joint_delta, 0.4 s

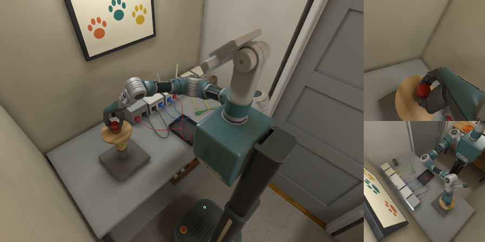R joints 72 7 -67 99 51 -81 54, 497 212 275, -10 17 -98, 85 53 1, 25, tips 14 26 124, 25 68 126, 7 66 125, -10 43 56, -22 41 51. Torso joints 767. Base. Camera -142 439 961, 48 -49 -73, -70 -71 2

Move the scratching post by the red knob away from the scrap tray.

R497501499501497502500485t505538483i496478492m499482492r500500500l500500500 B500500500
